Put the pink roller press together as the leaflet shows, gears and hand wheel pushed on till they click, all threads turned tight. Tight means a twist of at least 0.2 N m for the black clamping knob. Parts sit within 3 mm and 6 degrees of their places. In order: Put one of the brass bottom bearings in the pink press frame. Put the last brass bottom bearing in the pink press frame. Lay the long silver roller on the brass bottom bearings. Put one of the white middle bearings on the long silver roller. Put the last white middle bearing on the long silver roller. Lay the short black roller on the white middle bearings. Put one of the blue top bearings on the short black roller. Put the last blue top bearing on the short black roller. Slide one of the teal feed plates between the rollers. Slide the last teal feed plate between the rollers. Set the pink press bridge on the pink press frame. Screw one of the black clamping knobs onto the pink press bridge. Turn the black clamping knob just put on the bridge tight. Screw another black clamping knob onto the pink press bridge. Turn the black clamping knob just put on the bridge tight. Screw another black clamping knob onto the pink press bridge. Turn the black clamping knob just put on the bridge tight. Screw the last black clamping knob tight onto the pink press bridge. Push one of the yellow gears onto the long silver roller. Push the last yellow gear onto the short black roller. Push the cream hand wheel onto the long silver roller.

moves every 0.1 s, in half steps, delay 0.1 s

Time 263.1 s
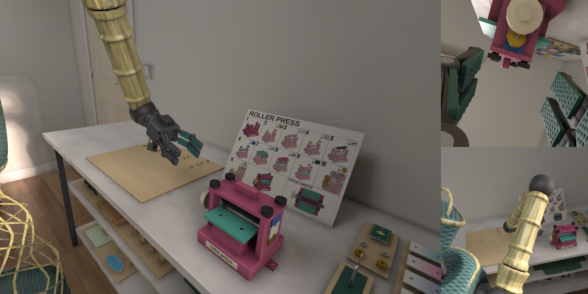C520 R482564409573534441563500578072e426444378

hold
hold
hold
hold
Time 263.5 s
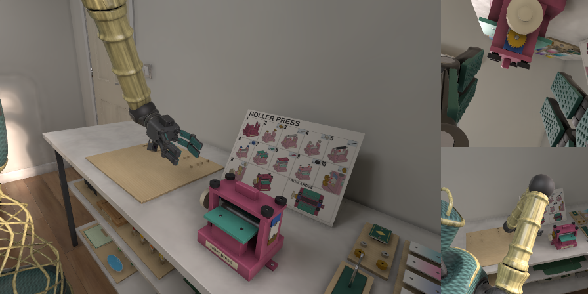C520 R482564409573534441563500578072e426444378

done
